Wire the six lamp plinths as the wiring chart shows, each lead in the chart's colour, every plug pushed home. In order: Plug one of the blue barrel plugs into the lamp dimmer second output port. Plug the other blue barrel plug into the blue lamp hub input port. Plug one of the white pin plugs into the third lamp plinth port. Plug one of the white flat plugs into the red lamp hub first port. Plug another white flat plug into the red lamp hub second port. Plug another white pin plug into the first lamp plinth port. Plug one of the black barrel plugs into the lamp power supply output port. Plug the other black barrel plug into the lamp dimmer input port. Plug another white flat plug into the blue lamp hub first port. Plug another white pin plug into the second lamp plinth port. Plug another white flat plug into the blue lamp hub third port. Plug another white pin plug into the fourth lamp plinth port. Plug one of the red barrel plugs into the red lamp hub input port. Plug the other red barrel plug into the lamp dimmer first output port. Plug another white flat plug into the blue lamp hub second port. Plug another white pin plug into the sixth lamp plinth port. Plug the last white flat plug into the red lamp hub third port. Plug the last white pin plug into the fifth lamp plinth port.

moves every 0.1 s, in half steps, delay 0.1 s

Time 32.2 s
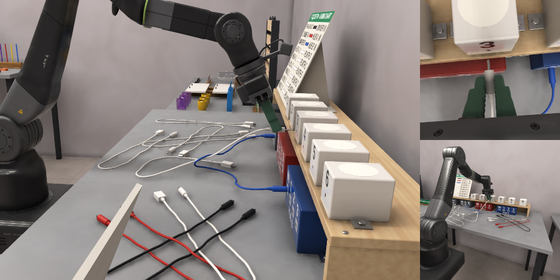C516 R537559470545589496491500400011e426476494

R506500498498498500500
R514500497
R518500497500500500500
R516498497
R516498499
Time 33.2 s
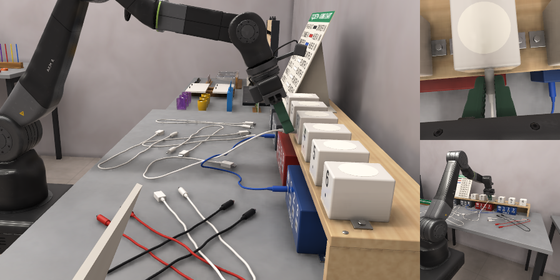C516 R544559469543590496491500400011e433480494

R502496500
R494496502
R492496502
hold
hold
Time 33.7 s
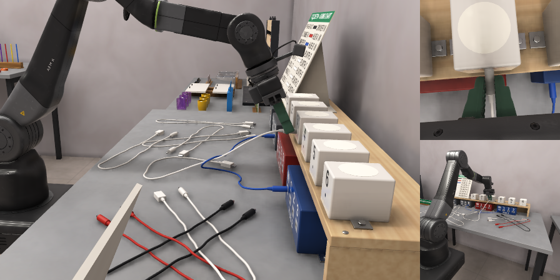C516 R544559469545589496491500400011e432479494

R496496502
R500496502500500500512
hold
hold
hold
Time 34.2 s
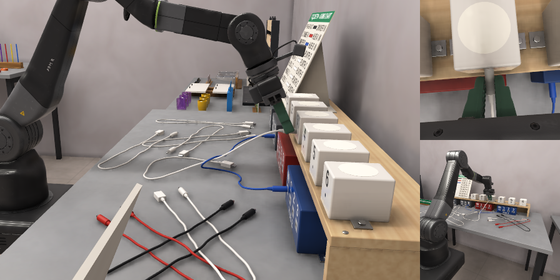C516 R544559470545589496491500400023e432479494

hold
hold
R496496500
R488482501
R478464505
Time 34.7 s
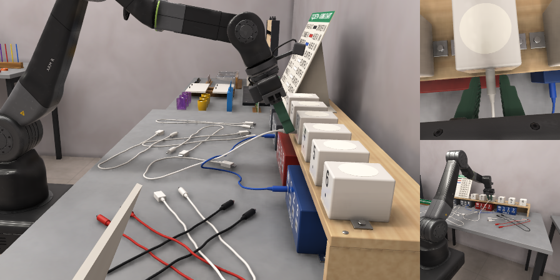C516 R543558470545589496491500400023e431479494

R461452516500506500500
R446452531500516500504
R431466552500524500500
R422486566500530500505
R424516566500532500500
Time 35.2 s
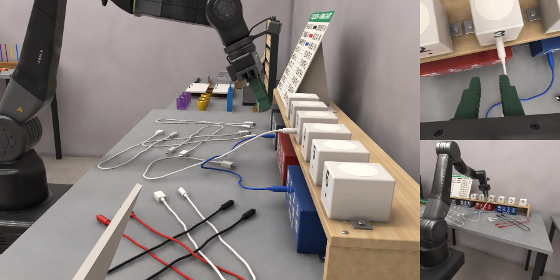C516 R528548481544589488474500403027e414470499

R429544560500530500500
R435568555500526500500
R441578549500524500500
R450578543502520500500
R458572536502518500500
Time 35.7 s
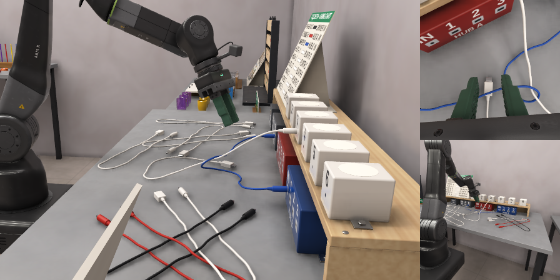C516 R511566496540589478452500412028e408468505

R471556525500512500500
R485540513500506500500
R494520504
hold
hold
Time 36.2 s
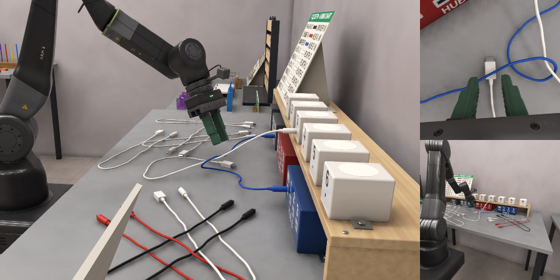C516 R507576499538589475446500416028e411470508

R498498498
hold
hold
R498498498
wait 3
R492518506500502500500
R485536511500504500500
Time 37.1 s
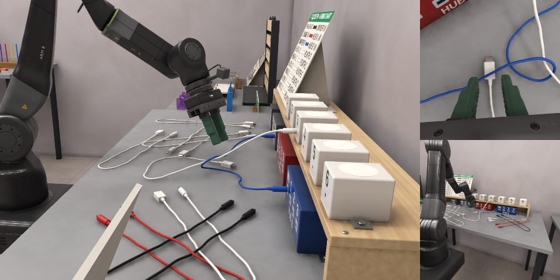C516 R507576499538589475446500416028e411470508

R481548511500504500500
R483550511
R490542507500502500500
R494528502
R496514500
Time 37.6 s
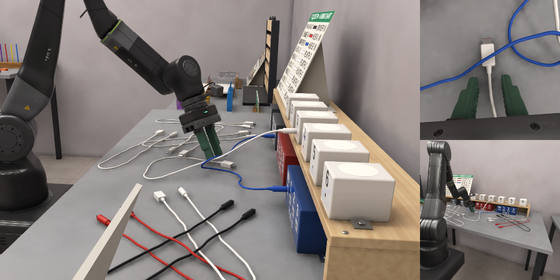C516 R503589502537589474444499417028e417472511

R498502498
R508498494
R517498489
R519500485
R519498485
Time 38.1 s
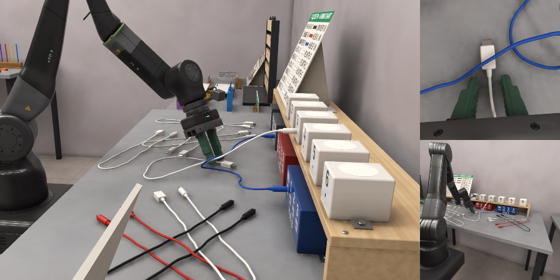C516 R506590500537589474444499417028e420473510

R519498485
R519498485
R517498487
R513500491
R504498496
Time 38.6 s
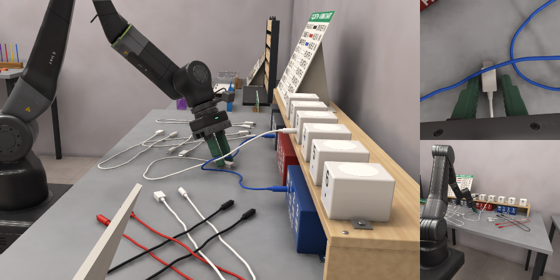C516 R511590497537589474444499417028e423475509

R496498500
R494498502
hold
hold
R500498500500500498482
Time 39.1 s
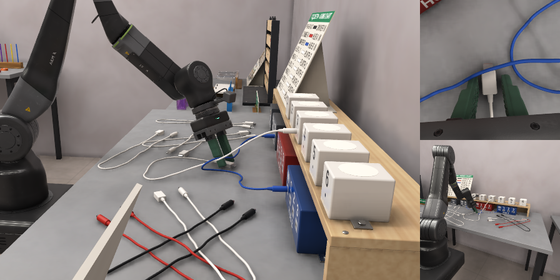C516 R511590497537589474444499417028e423475509

hold
hold
hold
hold
hold
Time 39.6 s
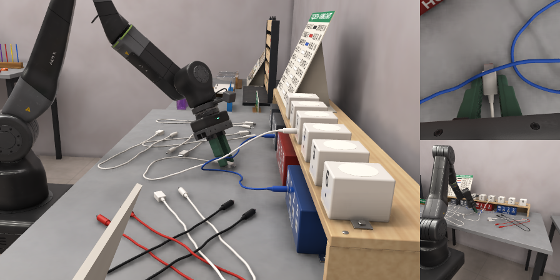C516 R511589497538589474444500417017e423475509

R496498500
R486496507
R475490515
R469474518
R471462517
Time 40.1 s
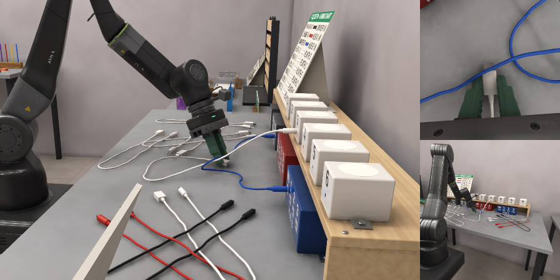C516 R507587500538589474444500417017e418473509

R479464511
R488472507
R494484504
hold
hold
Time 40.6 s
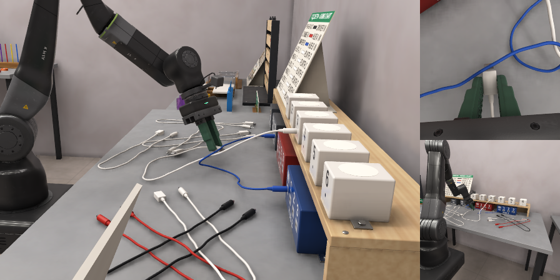C516 R504581502538589474444500417017e412470509

hold
hold
R518494495500490500500
R540492492500476500500
R567490487500460500500
R587486485498450500500
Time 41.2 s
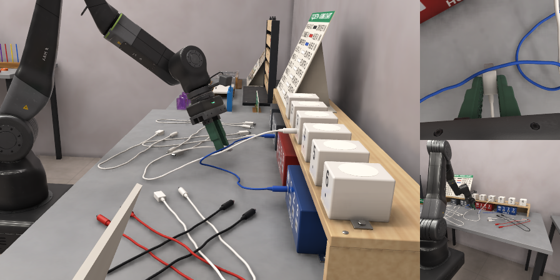C516 R513580500541589481459500409017e416472508

R595492485498450500500
R589500487498454498500
R567512489500470498500
R542518494500488498500
R520510497
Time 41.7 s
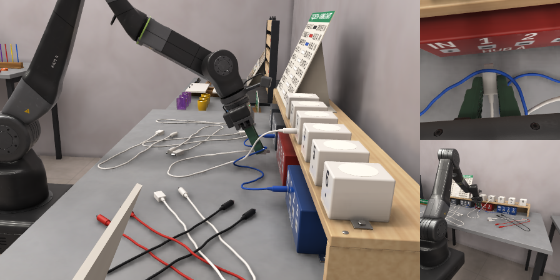C516 R534581497546589495491499400017e430478505

R504502500
R498498500500500500500
hold
R500498500
R508498498
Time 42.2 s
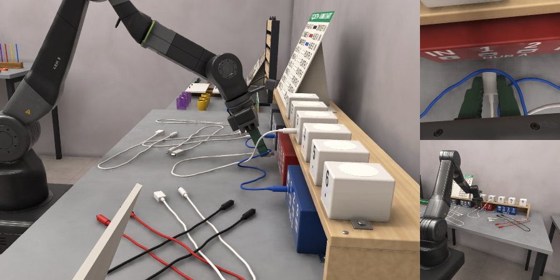C516 R535582497546589495491499400017e431479505

R516500499
R518500499
R518498499
R518498497
R522498497
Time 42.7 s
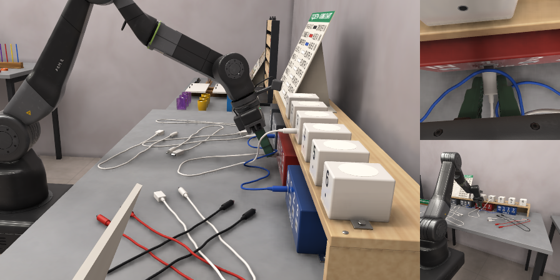C516 R539582496545589495491499400017e435481505

hold
hold
R500498500
R494498502
R492498502
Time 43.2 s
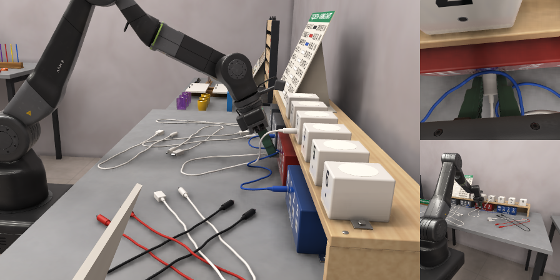C516 R540582496546589495491499400017e435481505

hold
hold
R496498500
R500498500500500500511
hold
hold
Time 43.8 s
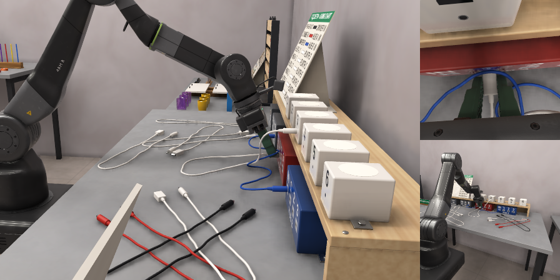C516 R540582496546589495491499400017e435481505

hold
R496496500
R488480501
R478462507500498500500
R472456529500494498500
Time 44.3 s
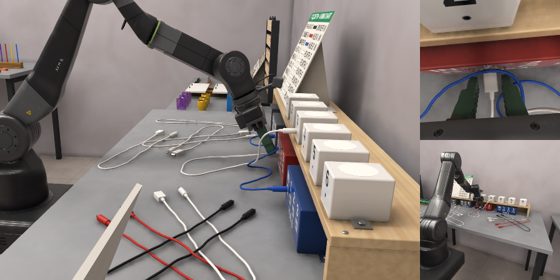C516 R538578497546589495492499400028e431479505

R473464555500490496500
R476478583500486494500
R478492605500482492500
R478498617501480490500
R478498619503478490500
